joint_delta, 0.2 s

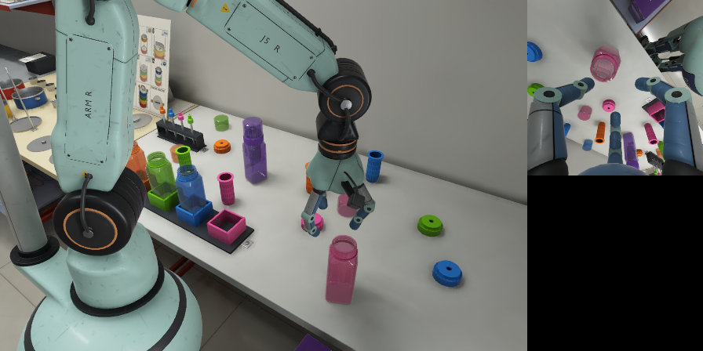R joints 52 4 120 9 52 -164, 230 -293 196, 1 1 -100, -28 96 1, 67, tips 0 -42 146, 36 21 147, -36 21 146. Torso joints 276. Base. Camera -244 -507 671, 64 49 -59, 58 -81 -5

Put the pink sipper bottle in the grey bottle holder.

R509512499496485496499t500501500i500500500m501500500
